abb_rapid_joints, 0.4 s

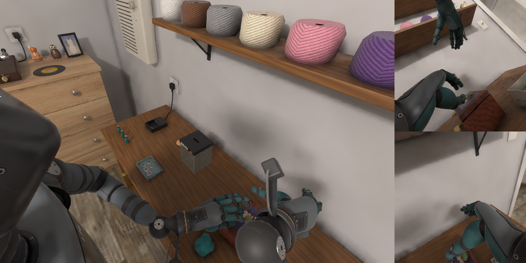R joints 44 32 -34 133 18 -99 110, 491 -92 295, 53 58 -62, 73 -68 -1, 96, tips 15 -12 123, 21 106 124, 4 106 125, -13 107 122, -28 104 102. L joints 22 34 -74 109 111 44 -79, 437 -28 103, 72 -37 -59, -52 27 -81, 20, tips 16 -42 123, 21 -78 127, 4 -78 125, -15 -128 112, -33 -115 94. Torso joints 707. Camera 175 -159 687, 49 59 -64, 78 -62 2
T_ROB_R: MoveAbsJ [43.6,32.0,-34.1,133.4,17.6,-98.6,109.8], vmax, fine, tool0;
T_ROB_R: g_MoveTo 96.0;
T_ROB_R: Set_thumb [14.9,-12.0,123.1];
T_ROB_R: Set_index [21.1,105.6,124.2];
T_ROB_R: Set_middle [3.9,106.3,125.3];
T_ROB_R: Set_ring [-12.5,106.7,121.6];
T_ROB_R: Set_little [-28.1,104.4,102.2];
T_ROB_L: MoveAbsJ [21.8,33.9,-73.8,109.3,111.4,43.9,-79.3], vmax, fine, tool0;
T_ROB_L: g_MoveTo 20.3;
T_ROB_L: Set_thumb [15.5,-42.4,123.3];
T_ROB_L: Set_index [21.5,-77.6,126.6];
T_ROB_L: Set_middle [4.3,-77.8,125.2];
T_ROB_L: Set_ring [-15.0,-127.7,112.2];
T_ROB_L: Set_little [-33.3,-115.2,94.3];
Set_torso [706.6];

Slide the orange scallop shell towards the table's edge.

T_ROB_R: MoveAbsJ [43.5,32.0,-34.1,133.4,17.6,-98.6,109.8], vmax, fine, tool0;
T_ROB_L: MoveAbsJ [21.1,51.0,-71.4,126.7,124.4,44.3,-85.4], vmax, fine, tool0;
T_ROB_L: g_MoveTo 17.8;
T_ROB_L: Set_thumb [16.6,-45.0,121.9];
T_ROB_L: Set_index [20.9,-78.1,125.5];
T_ROB_L: Set_middle [4.3,-77.5,125.9];
T_ROB_L: Set_ring [-15.0,-127.8,112.1];
T_ROB_L: Set_little [-33.3,-115.9,93.5];
